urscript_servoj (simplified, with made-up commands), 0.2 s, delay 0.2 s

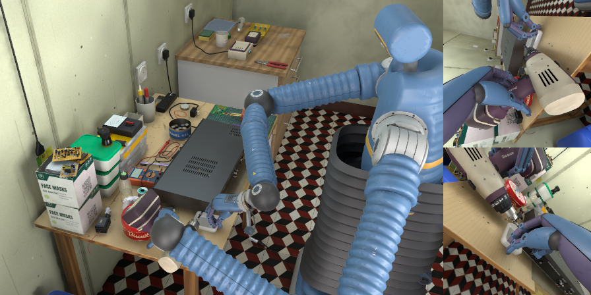R joints 86 -16 -97 94 30 -111 102, 534 380 20, 24 -14 -96, 97 -2 24, 1, tips 15 33 144, 24 48 142, 6 50 143, -9 36 57. L joints 17 63 5 104 103 -71 -89, 674 554 80, 53 -8 -84, -1 99 -10, 36, tips 11 -15 146, 23 -70 142, 6 -62 142, -9 -69 137. Torso joints 224. Camera 235 1358 1071, 24 -78 -59, -95 -31 3
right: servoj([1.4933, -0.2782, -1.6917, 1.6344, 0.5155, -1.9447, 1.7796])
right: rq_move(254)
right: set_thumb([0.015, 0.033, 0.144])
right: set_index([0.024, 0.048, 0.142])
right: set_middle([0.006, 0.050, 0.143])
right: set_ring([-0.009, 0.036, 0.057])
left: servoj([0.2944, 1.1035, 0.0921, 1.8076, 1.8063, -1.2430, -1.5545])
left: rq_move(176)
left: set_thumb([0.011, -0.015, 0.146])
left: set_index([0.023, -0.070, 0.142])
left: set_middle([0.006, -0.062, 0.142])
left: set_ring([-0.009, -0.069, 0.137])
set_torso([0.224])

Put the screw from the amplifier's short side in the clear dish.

right: servoj([1.4784, -0.2643, -1.6693, 1.6215, 0.4841, -1.9353, 1.7427])
right: rq_move(255)
right: set_thumb([0.017, 0.043, 0.143])
right: set_index([0.023, 0.045, 0.141])
right: set_middle([0.006, 0.045, 0.140])
left: servoj([0.2997, 1.1050, 0.0954, 1.8074, 1.8210, -1.2489, -1.5424])
left: rq_move(209)
left: set_thumb([0.012, -0.045, 0.144])
left: set_index([0.021, -0.052, 0.136])
left: set_middle([0.006, -0.053, 0.137])
left: set_ring([-0.010, -0.061, 0.135])
set_torso([0.222])
